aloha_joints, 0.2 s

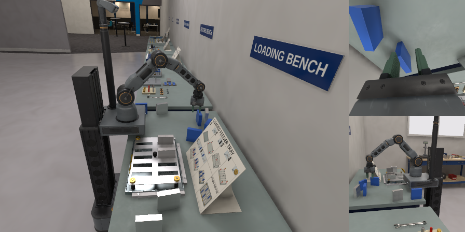R joints -6 37 92 0 51 -68, 558 55 156, 0 0 -100, -96 27 0, 38. Torso joints 589. Base. Camera 213 -1177 779, 13 87 -47, 99 -12 4
[-0.110, 0.649, 1.611, -0.004, 0.881, -1.180, 0.41, 0.589, 0.000, 0.000, 0.000]

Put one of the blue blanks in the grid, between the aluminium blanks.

[-0.195, 0.774, 1.412, 0.004, 0.951, -1.275, 0.41, 0.589, 0.000, 0.000, 0.000]
